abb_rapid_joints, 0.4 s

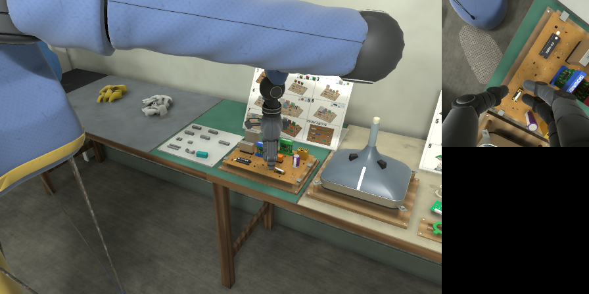R joints 74 45 -98 100 -72 -15 106, 704 -267 850, 0 1 -100, 79 61 0, 26, tips 0 -25 177, 15 23 178, -15 24 178. Torso joints 866. Base. Camera -98 -829 1520, 60 60 -53, 67 -74 -6
MoveAbsJ [73.5,44.6,-98.3,99.8,-72.0,-15.1,106.2], vmax, fine, tool0;
g_MoveTo 25.9;
Set_thumb [0.0,-24.7,176.5];
Set_index [15.2,23.4,177.8];
Set_middle [-15.2,24.0,178.2];
Set_torso [865.6];
Set_base [0.0,0.0,0.0];

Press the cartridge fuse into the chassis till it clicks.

MoveAbsJ [73.9,43.8,-98.7,99.8,-71.9,-14.9,107.0], vmax, fine, tool0;
g_MoveTo 26.3;
Set_thumb [0.0,-24.6,176.5];
Set_index [15.2,22.7,177.6];
Set_middle [-15.2,24.2,178.0];
